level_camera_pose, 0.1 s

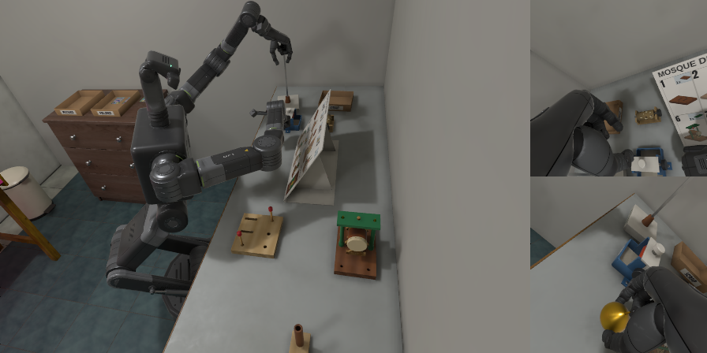R -35 865 1280, 0 100 0, 14 0 99, 21, tips 15 21 124, 15 70 125, 7 44 68, -10 40 61, -21 40 55. L 8 543 1340, 0 100 -1, -98 0 -20, 16, tips 15 -25 124, 15 -69 126, 6 -43 74, -10 -40 66, -21 -39 60. Base. Camera 925, -8 66 75, 99 12 0
R491716570500600500514500599021t500500500i500500500m500500500r500500500l500500500 L502636585500600499402500480016t500500500i500500500m500500500r500500500l500500500 B500500500

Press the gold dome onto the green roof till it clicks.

R493705564499600500514500599006t501522494i503479494m500500498r500500498l500500499 L502636585500600500402500480016t500499500i499501500m500499500
